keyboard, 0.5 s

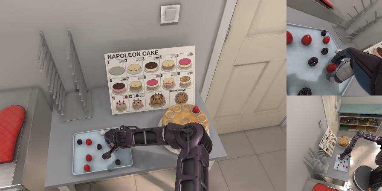R -141 896 482, 0 100 0, -64 0 77, 35, tips 12 15 104, 19 63 105, 5 63 105, -8 34 55, -18 32 50. Base. Camera 1721, -1 76 65, 100 1 0

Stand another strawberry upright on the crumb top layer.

> x16 thumb 0 9 0 index 0 -7 0 middle 0 -10 1
